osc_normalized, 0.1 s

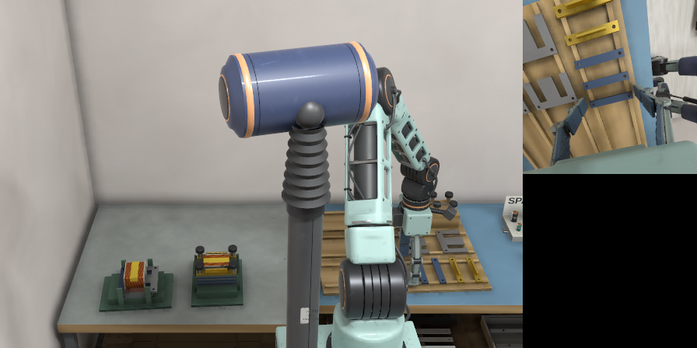R 441 -188 38, 0 0 -100, -100 2 0, 102. Base. Camera -963 244 1170, 85 -4 -52, -6 -100 -1

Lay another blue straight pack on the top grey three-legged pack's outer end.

[0.000, 0.001, -0.015, 0.000, 0.000, 0.000, -0.47, 0.000, 0.000, 0.000]
